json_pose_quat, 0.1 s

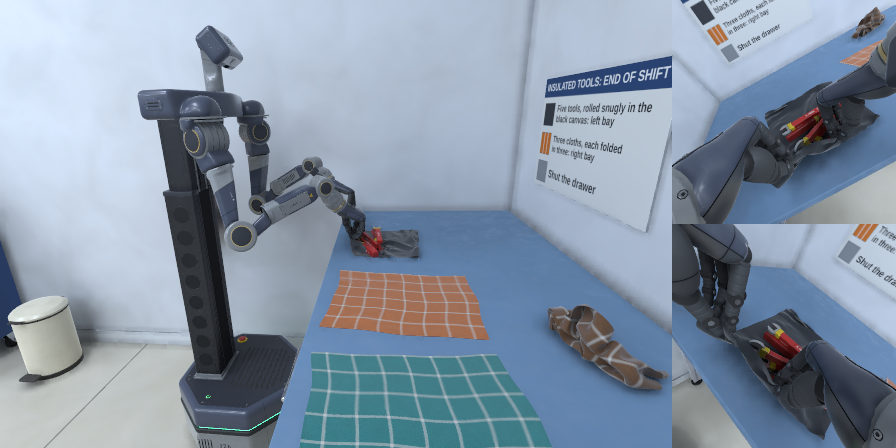R 489 -8 860, -4 19 -98, 93 38 4, 0, tips 16 40 125, 23 50 126, 4 46 126, -13 47 122, -27 49 109. L 458 101 908, 13 -24 -96, -99 3 -14, 0, tips 14 -38 126, 21 -50 125, 4 -49 126, -13 -47 122, -28 -49 110. Base. Camera 587 -1226 1282, -12 95 -30, 99 12 -4
{"right": {"position": [0.489, -0.008, 0.860], "rotation": [0.071, -0.554, -0.827, -0.069], "gripper": 0.000, "thumb": [0.016, 0.040, 0.125], "index": [0.023, 0.050, 0.126], "middle": [0.004, 0.046, 0.126], "ring": [-0.013, 0.047, 0.122], "little": [-0.027, 0.049, 0.109]}, "left": {"position": [0.458, 0.101, 0.908], "rotation": [0.037, 0.684, -0.717, 0.131], "gripper": 0.000, "thumb": [0.014, -0.038, 0.126], "index": [0.021, -0.050, 0.125], "middle": [0.004, -0.049, 0.126], "ring": [-0.013, -0.047, 0.122], "little": [-0.028, -0.049, 0.110]}, "base": [0.000, 0.000, 0.000]}

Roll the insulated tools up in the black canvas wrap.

{"right": {"position": [0.488, -0.008, 0.860], "thumb": [0.017, 0.060, 0.117], "index": [0.020, 0.038, 0.121], "middle": [0.005, 0.042, 0.123]}, "left": {"position": [0.457, 0.101, 0.908], "rotation": [0.038, 0.684, -0.717, 0.131], "thumb": [0.017, -0.061, 0.117], "index": [0.020, -0.038, 0.121], "middle": [0.005, -0.041, 0.123]}}
